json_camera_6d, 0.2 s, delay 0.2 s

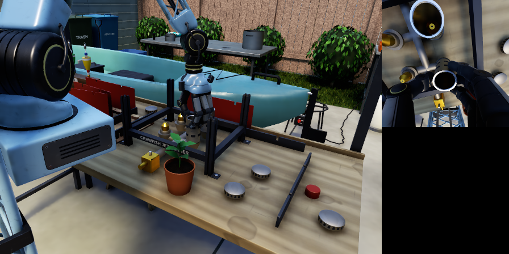R 11 -28 1007, 0 92 38, 67 28 -68, 49, tips 0 -39 176, 30 14 179, 0 34 178, -30 18 178. Base. Camera 544, 3 -91 -42
{"arm": {"position": [0.011, -0.028, 1.007], "rotation": [0.739, -0.261, 0.621, 0.674, 0.280, -0.684], "gripper": 0.049, "thumb": [0.000, -0.039, 0.176], "index": [0.030, 0.014, 0.179], "middle": [0.000, 0.034, 0.178], "ring": [-0.030, 0.018, 0.178]}, "base": [0.000, 0.000, 0.000]}

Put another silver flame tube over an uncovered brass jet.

{"arm": {"position": [0.012, -0.027, 1.007], "rotation": [0.739, -0.263, 0.620, 0.674, 0.281, -0.684], "gripper": 0.057, "thumb": [0.000, -0.043, 0.176], "index": [0.030, 0.020, 0.178], "middle": [0.000, 0.039, 0.178], "ring": [-0.030, 0.025, 0.178]}, "base": [0.000, 0.000, 0.000]}
